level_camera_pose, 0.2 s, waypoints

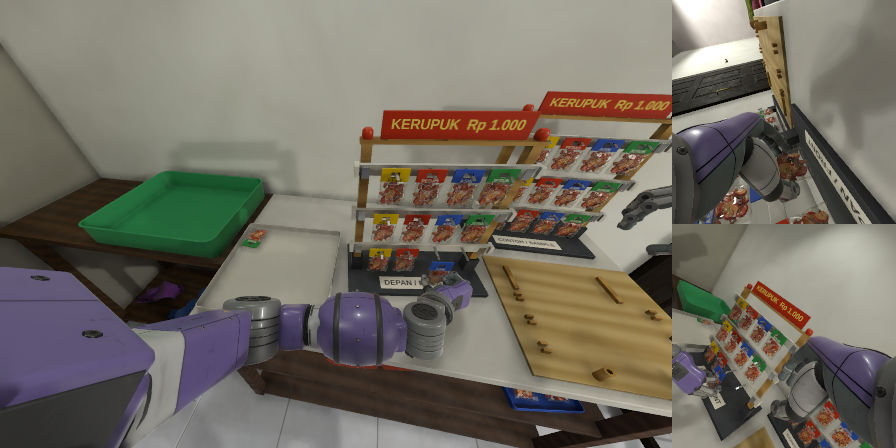R 462 228 245, -20 91 37, -44 -42 79, 30, tips 15 24 124, 21 69 125, 3 69 125, -12 70 121. L 257 473 345, 3 39 92, -100 -2 4, 45, tips 15 -17 124, 24 -77 126, 7 -77 125, -10 -41 61. Base. Head 29 40. Camera 1271, 0 64 77, 100 0 0
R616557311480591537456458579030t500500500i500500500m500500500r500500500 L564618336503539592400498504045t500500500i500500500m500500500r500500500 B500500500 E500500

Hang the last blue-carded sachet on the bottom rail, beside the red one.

R615557311480591537455458579031t500499500i500502500r499500501 L565618339502538593400500502030t500495499i500502500m500503499 E505499
